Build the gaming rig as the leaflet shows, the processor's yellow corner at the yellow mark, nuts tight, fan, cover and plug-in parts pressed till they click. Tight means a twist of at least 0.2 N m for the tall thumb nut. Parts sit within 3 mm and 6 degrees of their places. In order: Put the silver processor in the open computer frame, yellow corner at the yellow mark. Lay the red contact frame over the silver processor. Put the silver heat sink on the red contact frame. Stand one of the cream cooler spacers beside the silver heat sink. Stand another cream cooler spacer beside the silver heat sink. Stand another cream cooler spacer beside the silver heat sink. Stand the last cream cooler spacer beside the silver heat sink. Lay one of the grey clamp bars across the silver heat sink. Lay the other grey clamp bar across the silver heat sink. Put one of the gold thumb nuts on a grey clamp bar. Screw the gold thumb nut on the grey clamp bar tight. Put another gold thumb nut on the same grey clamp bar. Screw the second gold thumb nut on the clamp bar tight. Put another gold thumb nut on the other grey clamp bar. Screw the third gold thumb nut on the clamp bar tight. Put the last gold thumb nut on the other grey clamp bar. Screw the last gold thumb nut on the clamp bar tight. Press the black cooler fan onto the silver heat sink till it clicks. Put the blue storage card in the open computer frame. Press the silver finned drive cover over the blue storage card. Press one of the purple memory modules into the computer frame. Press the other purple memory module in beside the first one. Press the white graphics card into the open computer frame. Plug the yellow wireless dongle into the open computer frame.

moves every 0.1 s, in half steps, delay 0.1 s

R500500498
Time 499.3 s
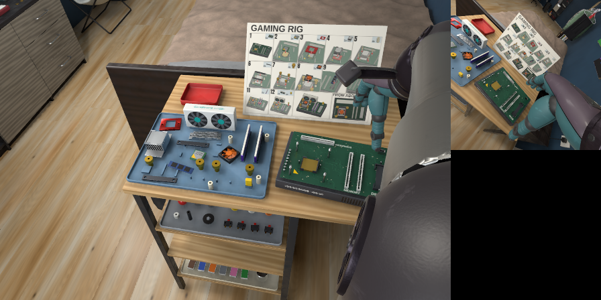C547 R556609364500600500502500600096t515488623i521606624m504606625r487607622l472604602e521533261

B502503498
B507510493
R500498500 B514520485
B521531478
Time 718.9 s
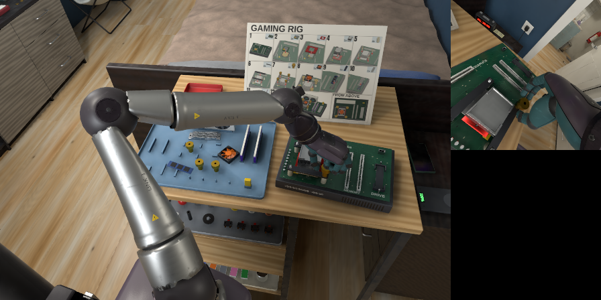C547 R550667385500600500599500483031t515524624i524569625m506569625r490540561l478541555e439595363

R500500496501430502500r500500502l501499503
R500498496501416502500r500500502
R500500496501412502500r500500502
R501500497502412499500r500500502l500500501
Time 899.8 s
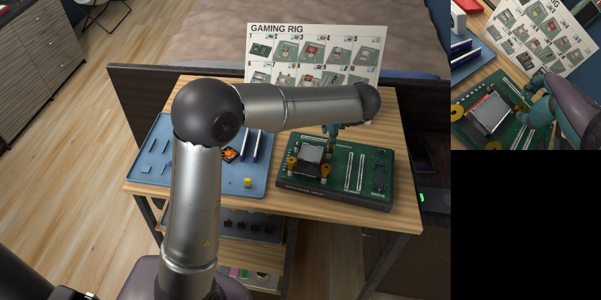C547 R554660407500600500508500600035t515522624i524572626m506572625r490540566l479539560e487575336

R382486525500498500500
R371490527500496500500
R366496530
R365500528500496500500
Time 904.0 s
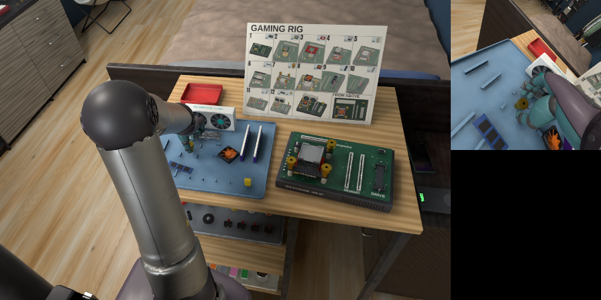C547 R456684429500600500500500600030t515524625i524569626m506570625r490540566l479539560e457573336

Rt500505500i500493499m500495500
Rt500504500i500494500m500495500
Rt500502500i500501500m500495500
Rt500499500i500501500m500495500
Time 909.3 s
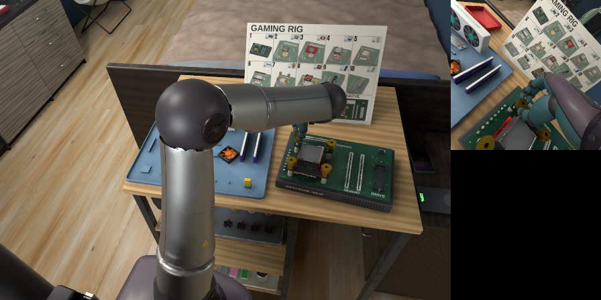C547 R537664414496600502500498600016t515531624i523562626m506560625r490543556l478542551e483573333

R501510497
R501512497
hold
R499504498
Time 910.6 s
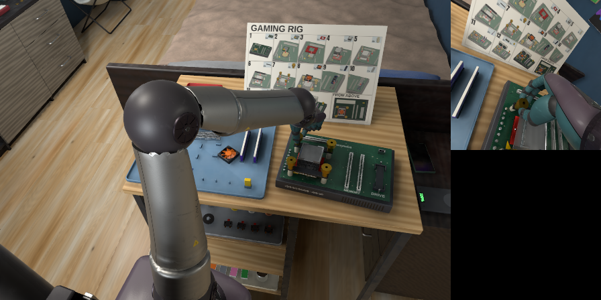C547 R536666413497600504555498584015t512531624i523562625m505561625r490543556l478542551e472571332

R498504497499582498500
R498504497499592498500e355578607
R498502497499606498500
R499502498499618498500
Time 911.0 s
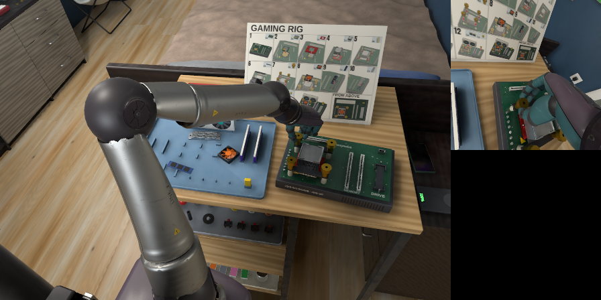C547 R536666413499600505587499549015t513532624i524562625m505561625r490543556l478542551e453577344

R497502499499618498500
R499502498499588498500
R499502498499550498500
Rt505515495i499488496m500494497
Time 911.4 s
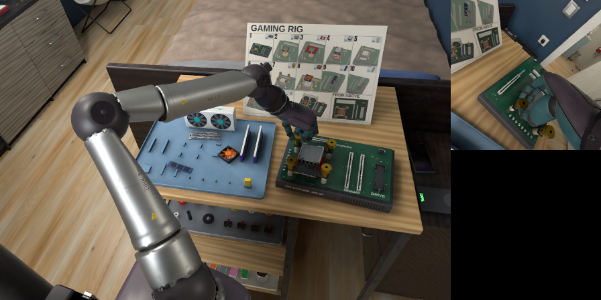C547 R536666413503600504599498488015t513531624i524562625m505561625r490543556l478542551e434599364

hold
hold
hold
R501500497t503509498i498494498m500497499
R501494497500492500500t500501500i500499500m500499500
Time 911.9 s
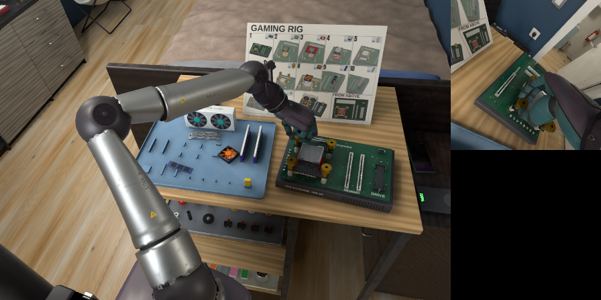C547 R536666413504600503598497480015t513531624i525562625m505561625r490543556l478542551e433602366

R500484500495452503500t500498500i500502500m500502500
R501476502491406505500t500496500i500504500m500504500
R501474502491374505500t500496500i500504500m500505500
R501480497497364502500t500497500i500503500
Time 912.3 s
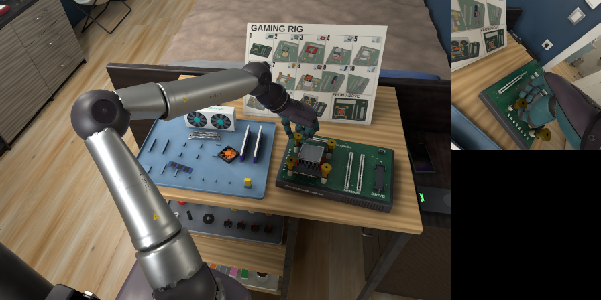C547 R536664414500600500599500511022t513528624i525565625m505564625r490543556l478542551e436594360

R501486497500374500500t501498500m500503500r500499502l500499501
R501488497503388498500i499501500r500498506l501498505
R502490499503400498500m501501500r500499504l500498504e619458418
R501492497502402499500t501499500r500497504l501498504e596480451
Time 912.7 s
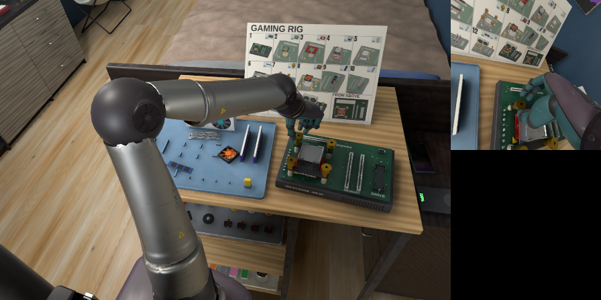C547 R536662413499600499568501573027t514526624i525568626m505568625r490541560l478540554e459574338

R501492497503402501500r500498504l500499504
R502494499503398501500
R502496499504386502500l500501503
R502498499503376501500r500501502l501500502
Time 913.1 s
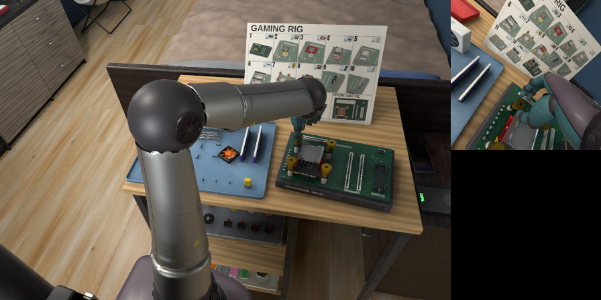C547 R536662413501600498518501598028t515525624i524568626m506568625r490539564l478539558e474571332

R503498501504368502500
R503498498502378503500
R502498496502416503500
hold
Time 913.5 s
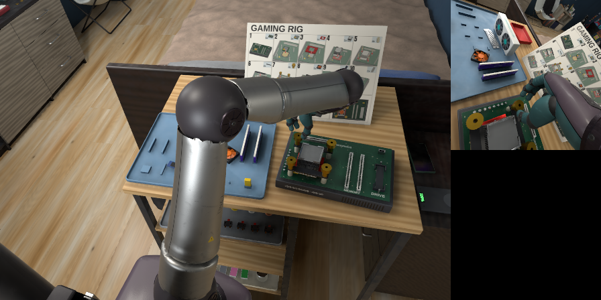C547 R536661414501600500448501586028t515525624i524568626m506568625r490540566l479539560e488576339

hold
R499500498
hold
R500500500498498501500t500501501i500497500m500497500e497504511
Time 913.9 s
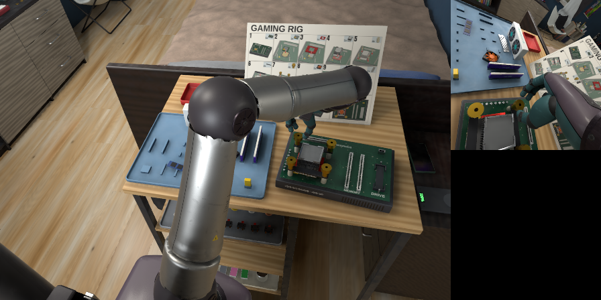C547 R536661413500600500439500580028t515525624i524568626m506568625r490540566l479539560e492579342

R499500498500476500500t500504501i500494500m500495500
R499500498500444500500i500494500m500495500
R502500499500418500500t500506500i500494500m500495500
R502500499500406500500t500502499i499498499m500499499
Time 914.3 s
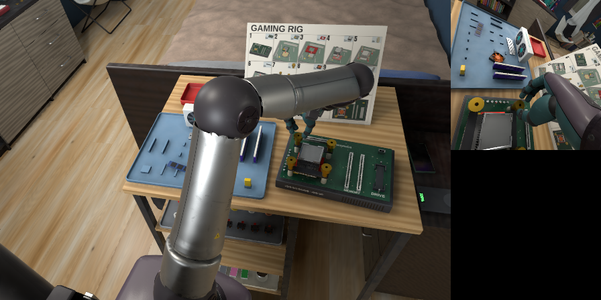C547 R536661413500600500426500567019t515528625i524562626m506563625r490540566l479539560e493580344

R502500499500402500500t501512497i499494498m500495498r500500499l500500499
R499500498500402500500t500502500i500499500m500499500r500500501l500500499
R499506498498424501500t501510497i499495499m500495499r500500499
R499516498t502515494i499492497m499492497r500500497l500500497
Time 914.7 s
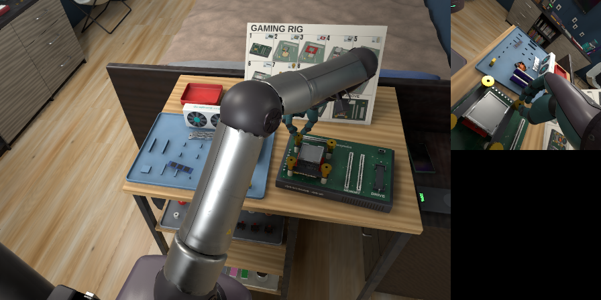C547 R536661414500600501401500517009t515535624i524558625m506560625r490540566l479539559e502588352

R499518498498518501500t500498501i500502501m500501501r500500501l500500501e494498501
R498512497500578500500t499492503i501505502r500500502e468462470
R499506498500624500500i501507502r500500502l500500502e445436444
R499508498500646500500t499492502i501508502
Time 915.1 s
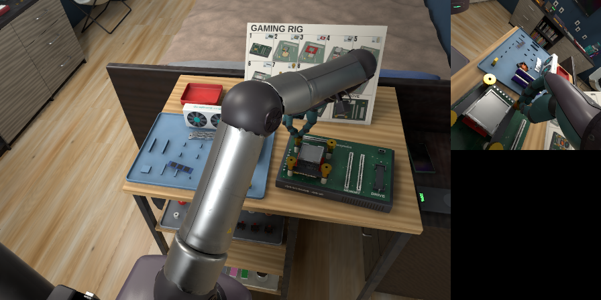C547 R536663414500600500404500529001t515540622i523554624m506557624r490540566l479539560e502590353

R501508497500654500500t500491502i501508502m500503501
R500508496500656500500t501491502i501507502m500503501
R499508494500652500500t501490503i501508503m500504502
R499508494501644502500t501490503
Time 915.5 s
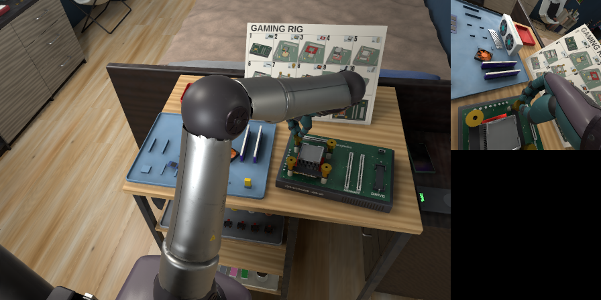C547 R536663414500600499460501592006t514538623i524559625m506559624r490540566l478539560e490578342

R499508494503634501500t502490503i500499500e411472454
R498510492502620499500t503489503i500496499e417484476
R497510495500608500500t502494502m500503502e417496499
R497510495500600500500t500503499e412508525
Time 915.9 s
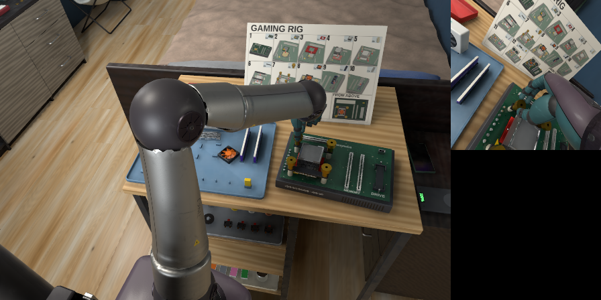C547 R536663414500600500534500594018t516528626i524561626m506560624r490540566l478539560e475572333

R498512497500596500500t499506498e397524554
R498512497500596500500e377544579
R498510497498600501500m500502503
R498510497498614501500t500501500
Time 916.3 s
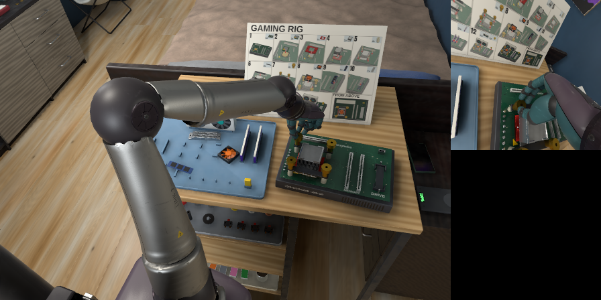C547 R536663414500600500578500563012t515533624i524560626m506560624r490540566l478539560e459574339

R496508498498630501500t500503499i499498499m500502501
R496508498500642500500t501507498i499496498m500499500r500501498l501501498
R497508499500650500500t501509497i499495498m500497499r500500497
R497508499500654500500t501509498i499496499r500500497l501500497
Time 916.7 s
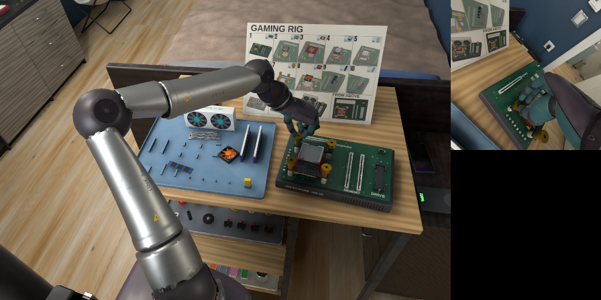C547 R536663414500600500600500494007t515537623i523558625m506561624r490540565l479539559e437594360

R500508500500656500500t501503500i500497500m500498500r500500497l500500498
R501508497500654500500t501501500r500500497l500500498
R502508496501648502500l500500498e628580579
R501508497499610503500t501502499r500501498l500501498e606554550
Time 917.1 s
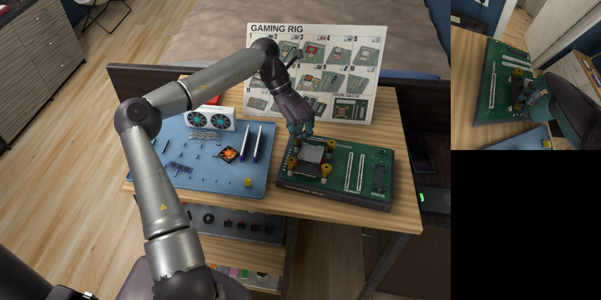C547 R536663414501600500559500419004t515539623i524558625m506557623r490540561l479540556e444615380

R498506497499562503500t501500500m500502501r500501498l500501498
R498506497t501499500i499499499
Rt501498501i499499500m500503502
Rt500498501i499499500r499500501l500500501
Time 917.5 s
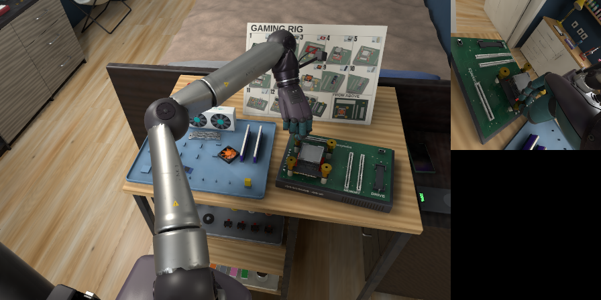C547 R536663414501600499526499403004t515538623i524557625m506557623r490541559l479541554e457621386

Rt500497501m500504502r499500502l500499502
R499502498r500500503
R497494499i499500500l501499502
R497490499501480502500t500497501r500500502l501500502
R499490498503434501500r500500502
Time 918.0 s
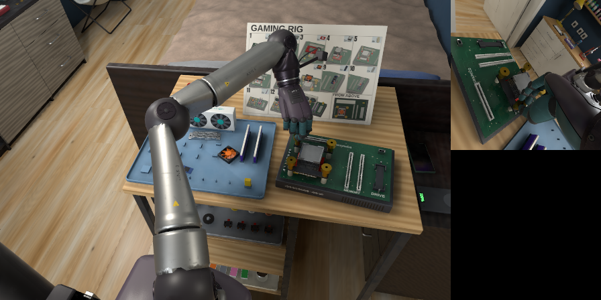C547 R536663414500600499526499403008t515536624i524558626m506559624r490541562l479539556e457621386

R498492497503388501500t500498501i500501500m500500501r500500502l500500502
R498494497502358499500t500499500r500500502e378430427
R500496496501350497500r500500502l500500502
R501498495501348497500l500500501
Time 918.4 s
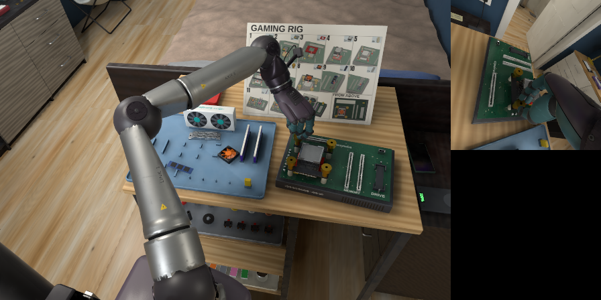C547 R536662414498600500577501436011t515534624i523559626m506560626r490541565l479539558e444613379

R501500495501348497500
R501500495501350497500
R500502496502358496500
R501500497503374498500
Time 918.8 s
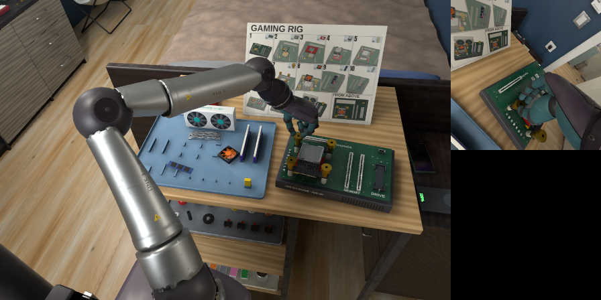C547 R536662414498600498598502517011t515534624i523560626m506560626r490541566l479540559e438593360

R501498497503390498500
R501496497504400500500
R501494497504406500500
R501494497504408500500e598478445
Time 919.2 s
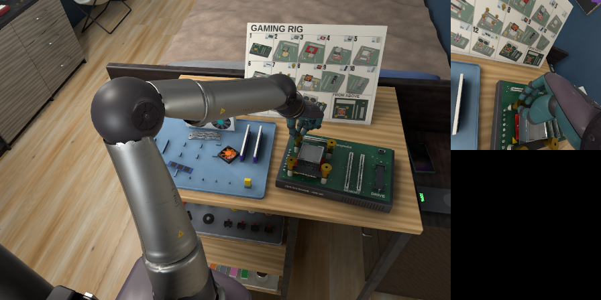C547 R536663413499600498568502574010t515534624i523560626m506558625r490541566l479540559e459574339

R501492497504408500500m501502500
R502494499504398500500
R502494499503384501500
R503496501503370501500
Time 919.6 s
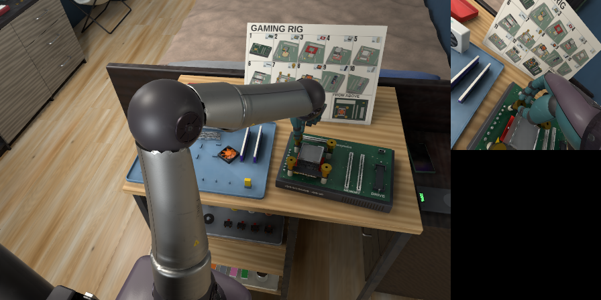C547 R536662413500600498519502598011t515534624i523560626m507560625r490541566l479540559e474572332

R503496501504358502500m499500500e593542565
R503498498502352503500
R502498496502348503500
R502500496499348503500
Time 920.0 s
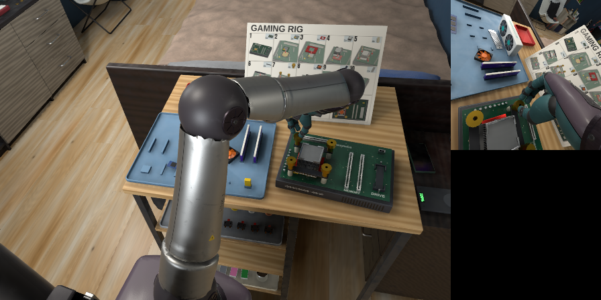C547 R536662414501600500441501581011t515534624i523560626m506560625r490541566l479540559e489577341

R502500496499348503500e579584580
R502504496499374503500
R501512497499422503500
R499516498498492501500
